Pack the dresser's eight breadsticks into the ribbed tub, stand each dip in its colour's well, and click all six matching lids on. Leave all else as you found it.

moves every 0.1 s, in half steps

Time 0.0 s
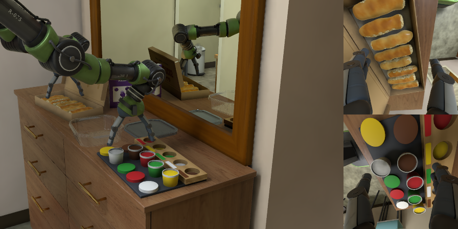C520 R469647604500600500593500537126t500425646i512574647m488574647e425565554 L384648731500600500407500463126t500575645i512426647m488426647e361573662

R497498496t500501500i500499500m500499500 L499498497t500499500i500501500m500501500
R508496498501506498500t500509500i500491500m500491500 L498496499506500497500t500491500i500509500m500509500
R525492500501516498500t500512500i500488500m500488500 L497492501515500494500t500488500i500512500m500512500
R538486501502528497500t500511499i500489499m500489499 L496488500525498489500t500489500i500511500m500511500
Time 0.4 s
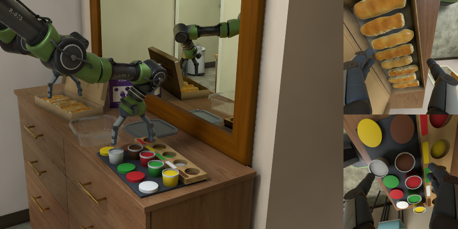C520 R471647605501600500594499533111t500435646i512563647m488563647e426564554 L384647731502600504407503463112t500565646i512436647m488436647e361575660

R547482499501538498500t500510499i500490499m500490499 L495484497534496485500t500489500i500511500m500511500
R547482490501544498500t500511500i500489500m500489500 L498478492539492480500t500489500i500511500m500511500
R546480482501546498500t500512500i500488500m500488500 L501472487540486481500t500489500i500511500m500511500
R539482471501548498500t500512500i500488500m500488500 L509468480540482479500t500489500i500511500m500511500
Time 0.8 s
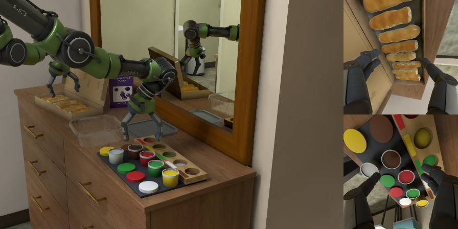C520 R479644604502600500600498509084t500449645i512550647m488550647e432559554 L385644731511596525410520461086t500552646i512449647m488449647e355583648

R536482465501548498500t500512500i500488500m500488500 L515468474535476478500t500489500i500511500m500511500
R533484454501548498500t500507500i500494500m500494500 L522470469530474475500t500489500i500511500m500511500
R532484447500548500500t500510500i500492500m500492500 L530472466525470475500t500489500i500511500m500511500
R531486437500548500500t500504500i500496500m500496500 L537476466521466475500t500489500i500512500m500512500
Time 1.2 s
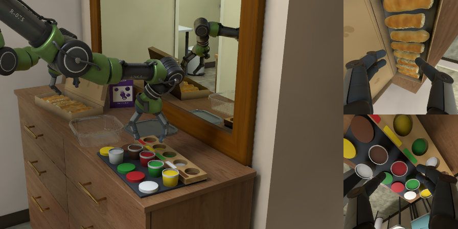C520 R485642597502600500598498481062t500460646i512540647m488540647e432564547 L389639727517588544421539453059t500538646i512463647m488463647e350588637

R528488429501548498500t500510499i500492500m500492500 L545478465516464475500t500488500i500512500m500512500
R525490422501548498500t500521495i500483497m500483497 L552484465511462476500t500494499i500505499m500505499
R523490414501548498500t500499500i500499500m500499500 L556488465506460476500t500482495i500514497m500514497
R519492405498548499500 L560492463502458476500t500494499i500504499m500504499
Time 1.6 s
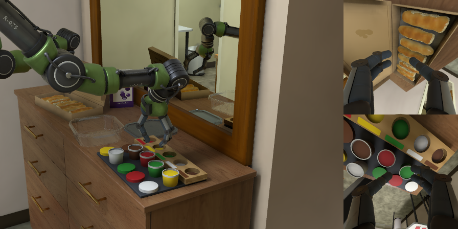C520 R490640585503600499589497455044t500470644i512531646m488531646e429571537 L398636722518582554439552440031t500523644i512475645m488475645e349590631

R514494398498548499500i500508501m500508501 L560494463498458476500t500487496i500511498m500511498
R508498388498548499500 L556494458494458478500t500506502i500497501m500497501
R502498382498548499500 L552494456493458480500t500507502
R499498378497548501500 L547492453492458482500
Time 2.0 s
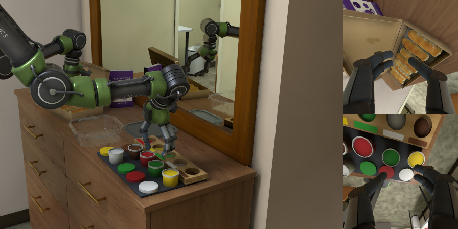C520 R492640566502600498574497432057t500462645i512536646m488536646e423579526 L407636715514582556462557427034t500526645i512475646m488475646e351590630

R496494376497548501500 L543492453491458479500i500497501m500497501
R495490378497548501500 L536490452488460480500
R494484380497546501500 L534490448487460479500
R494478384497546501500 L533490445483460481500
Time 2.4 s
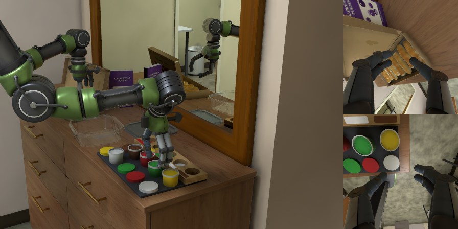C520 R491638546501600496553496415057t500462645i512537646m488537646e416584517 L414634707511584554487555417037t500528645i512473647m488473647e352590629

R495472387500548500500 L535492442480462482500
R495466390502548501500 L538496436475464484500
R494462391503548499500 L541500431472466484500
R493460393503548499500 L540502424467470486500
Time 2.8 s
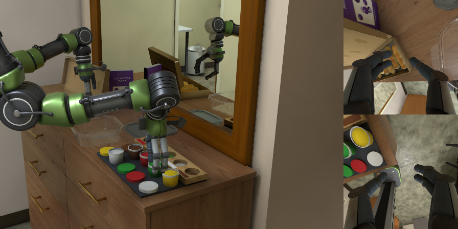C520 R491633528500600497528497404057t500462645i512537646m488537646e411587510 L420634697509590544510543410037t500528645i512473647m488473647e353590628

R492462395501548498500 L537502418463472488500
R492460395503548499500 L529500411462472490500
R490462396502548501500 L523498405461472492500
R489462397503548499500 L518496402463472493500
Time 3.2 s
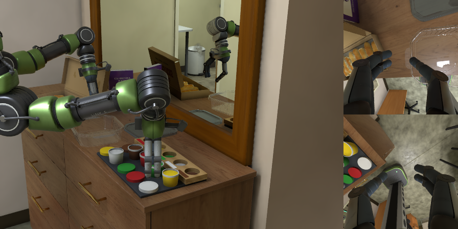C520 R490627511499600499500499400057t500462645i512537646m488537646e407588505 L426635682508596525527522406037t500528645i512473647m488473647e353590627

R488462399501546498500 L513494404462474495500
R487464408501542498500 L510492409464476494500
R488468420501536498500 L507492422471480495500
R491478442500526500500 L504492443480484495500
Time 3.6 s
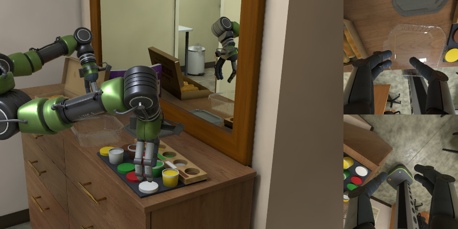C520 R489621496500600500477500403057t500462645i512537646m488537646e404589501 L428633667509599508540504408037t500528645i512473647m488473647e351591624

hold
L500498488
R498496499 L498500499498500499500
hold
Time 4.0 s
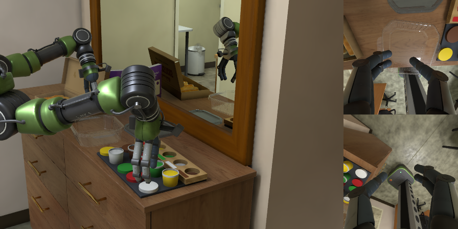C520 R488620494500600500473500404057t500462645i512537646m488537646e404589500 L428633664509599505543500410037t500528645i512473647m488473647e350591623

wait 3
L496498500
R496498500 L496498500
hold
hold
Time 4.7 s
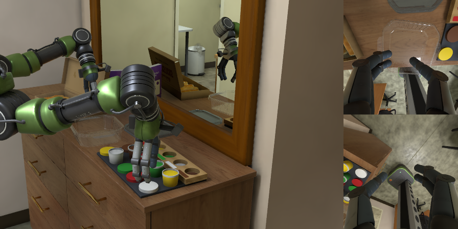C520 R488620494500600500473500404057t500462645i512537646m488537646e404589500 L428633664510599505542500409037t500528645i512473647m488473647e350591623

hold
B500501501
B502508507
B506521518
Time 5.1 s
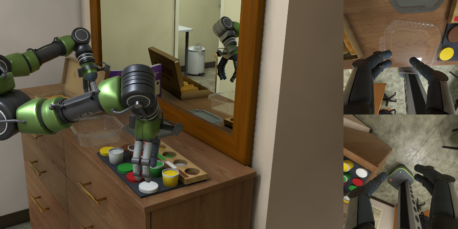C520 R489620496500600500474500403057t500462645i512537646m488537646e404589501 L426633666509599505543501410037t500528645i512473647m488473647e349591624

B510536531
B513548541
B515557549
B516562553
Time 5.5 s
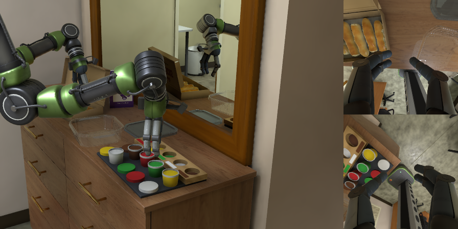C520 R491620537500600500486500401057t500462645i512537646m488537646e406589527 L409633698509599506554500416037t500528645i512473647m488473647e339591643

L496498500 B516562553
B515558550
B513550544
B510539534
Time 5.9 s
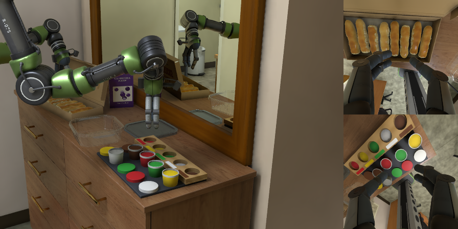C520 R487620582500600499500499400057t500462645i512537646m488537646e405589561 L384633730508599507565500424037t500528645i512473647m488473647e322591666

B507525522
B503511510
hold
hold
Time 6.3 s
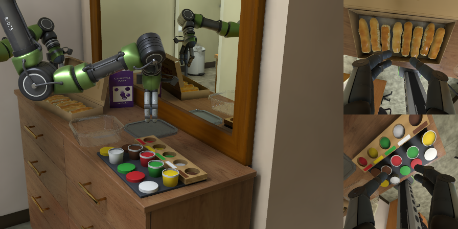C520 R486620590500600500502500400057t500462645i512537646m488537646e404589571 L379633735508599507567500426037t500528645i512473647m488473647e316591672

hold
hold
hold
hold
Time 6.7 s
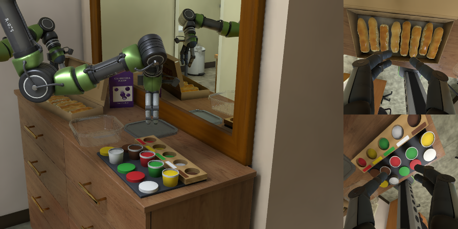C520 R487620589500600500502500400057t500462645i512537646m488537646e404589570 L380633735508599507567500426037t500528645i512473647m488473647e317591672

hold
hold
hold
L501514503497500501500t500496500i500504500m500504500
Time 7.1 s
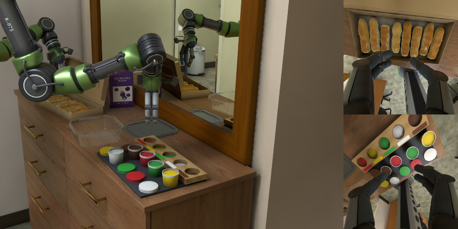C520 R487620590500600500502500400057t500462645i512537646m488537646e404589571 L380633735508599507567500426037t500528645i512473647m488473647e317591672

L504534514495500502500i500505500m500505500
L505560528491500504500t500495500i500505500m500505500
L507578536490500506500t500499500i500501500m500501500
L508588539488500505500t500498500i500502500m500502500
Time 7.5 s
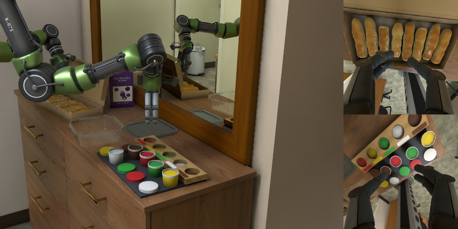C520 R487620589500600500502500400057t500462645i512537646m488537646e404589571 L381643739505600502567498426028t500523645i512478647m488478647e319590677

L509586537488500505500t500498500i500502500m500502500
L508574527
L504558518495500502500
L500546509497500501500t500498500i500502500m500502500
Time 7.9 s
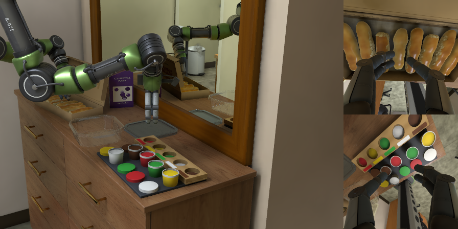C520 R487620590500600500502500400057t500462645i512537646m488537646e404589571 L382655744503600497567495426024t500521645i512480647m488480647e324587685

L498538503t500500501i500501500m500501500
L499534502
L498530499t500501500
L498520499
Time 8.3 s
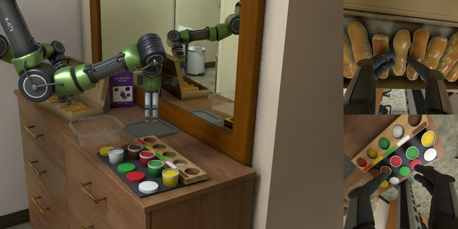C520 R487620589500600500502500400057t500462645i512537646m488537646e404589571 L382661744503600496567495426023t500521646i512480647m488480647e325586687

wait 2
Lm500499500
Li500499500
hold
Lt500510500i500490500m500490500
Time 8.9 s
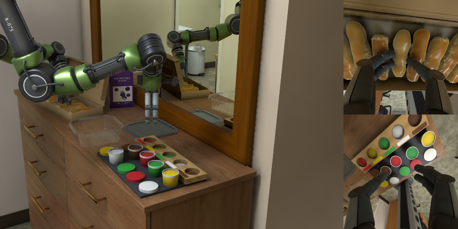C520 R487620589500600500502500400057t500462645i512537646m488537646e404589571 L382662744503600497567495426024t500521645i512479647m488480647e325586687

Lt500515500i500486500m500486500
Lt500515500i500486500m500486500
Lt500511500i500490499m500490499
hold
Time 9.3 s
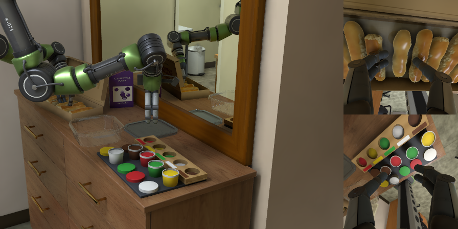C520 R487620589500600500502500400057t500462645i512537646m488537646e404589571 L382662744503600497567495426053t500535645i512465646m488465646e325586687

Lm500497500
Lt500502500i500501500m500499500
Lt500500501i500504501m500501501
Lt500499501i500505501m500503501
Lt500498501m500503501
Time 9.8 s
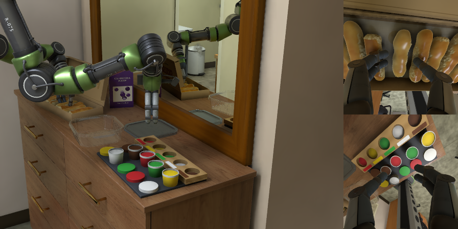C520 R487620589500600500502500400057t500462645i512537646m488537646e404589571 L382662744503600496567495426052t500536645i512467646m488465647e325586687

Lm500503500
Lt500499500m500503500
Lt500499500
Lt500499500
Lt500499500
hold
L498500499
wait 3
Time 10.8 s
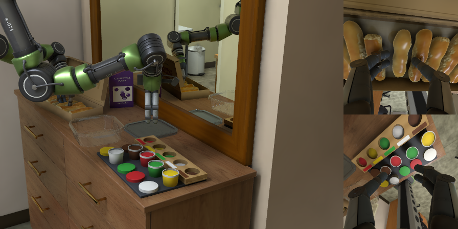C520 R487620589500600500502500400057t500462645i512537646m488537646e404589571 L382662744503600496567495426045t500532645i512469647m488469647e325586687

L499494497504500505500t500496500i500504500m500504500
L501490498508500507500t500495500i500505500m500505500
Lt500495500i500505500m500505500
L499496497505500503500t500497499m500503499
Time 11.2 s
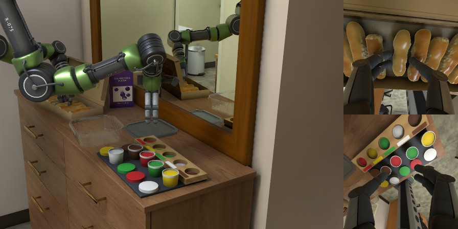C520 R487620589500600500502500400057t500462645i512537646m488537646e404589571 L382661744500600500567499426036t500527645i512474647m488474647e325586686

L498506499t500499500m500502500
L498514499m500501500
L498516499
L498514499
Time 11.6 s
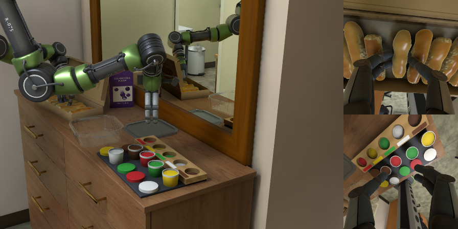C520 R487620589500600500502500400057t500462645i512537646m488537646e404589571 L382663744500600500567500426033t500525645i512475647m488475646e325586686

L498510499
Lt500501501
hold
Lt500502501
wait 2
Lt500495500i500505500m500505500
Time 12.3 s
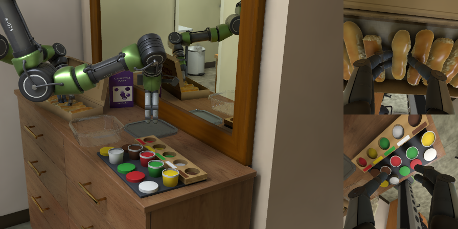C520 R487620589500600500502500400057t500462645i512537646m488537646e404589571 L382663744500600500567500426033t500525646i512475647m488475646e325586686

L499502497
Lt500495500i500505500m500505500
Lt500495500i500505500m500505500
Li500505500m500505500
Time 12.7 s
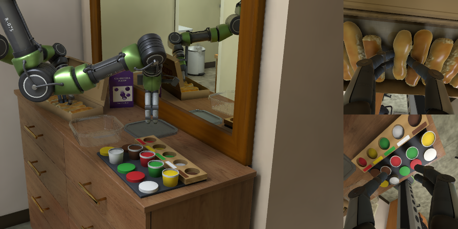C520 R487620589500600500502500400057t500462645i512537646m488537646e404589571 L382664744500600500567500426022t500519646i512480647m488479647e325586686

Lt500499500i500501500m500501500
Lt500497499i500503499m500503499
hold
hold
hold
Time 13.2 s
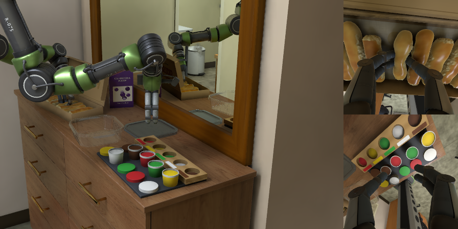C520 R487620589500600500502500400057t500462645i512537646m488537646e404589571 L382664744500600500567500426020t500517645i512481647m488480647e325586686

hold
hold
L496480495
L495462493
L497440480502502501500
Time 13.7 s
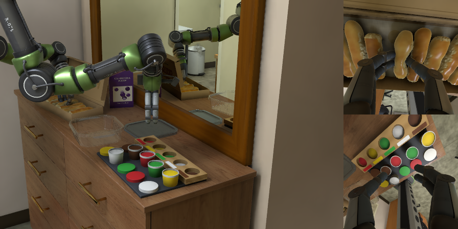C520 R487620590500600500502500400057t500462645i512537646m488537646e404589571 L382661743500600500567500426019t500517645i512481647m488481647e325587685

L501428466503504504500
L514424439504508505500
L529426415507510504500
L544442396508512502500
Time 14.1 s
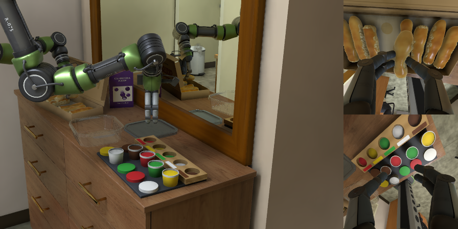C520 R487620589500600500502500400057t500462645i512537646m488537646e404589571 L385648734498600504564504423019t500517645i512481647m488481647e322589678

L556458387509512500500
L563474384506512501500
L567482384506512501500
L568488382506512501500
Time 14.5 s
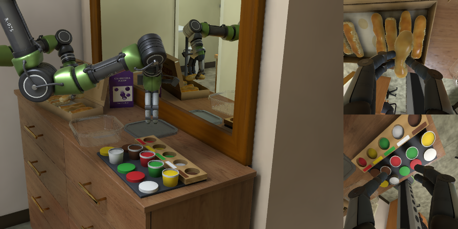C520 R487620589500600500502500400057t500462645i512537646m488537646e404589571 L396644715497600508558509419019t500517645i512482647m488481647e321591669

L570490383504512500500
L570492383503512502500
L572490384503512502500
L572490384503512502500
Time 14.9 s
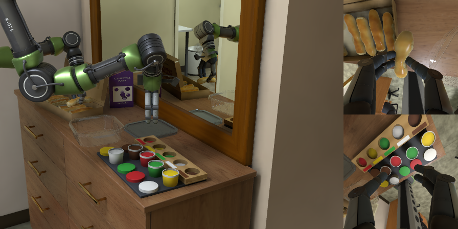C520 R487620589500600500502500400057t500462645i512537646m488537646e404589571 L408643696496599512552512415019t500517645i512482647m488481647e323591666

L571490386503512502500
L571492386501510503500
L571492386503510504500
L571490386502510505500
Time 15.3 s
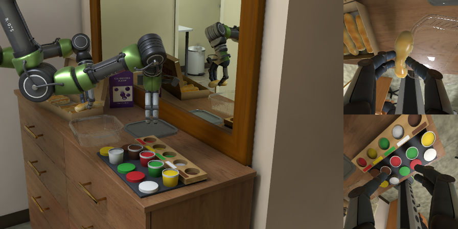C520 R487620589500600500502500400057t500462645i512537646m488537646e404589571 L421642677495599514547515413019t500517645i512482647m488481647e331590663

L570490388503510504500
L559490402501510503500
L546492422501508503500
L527494451
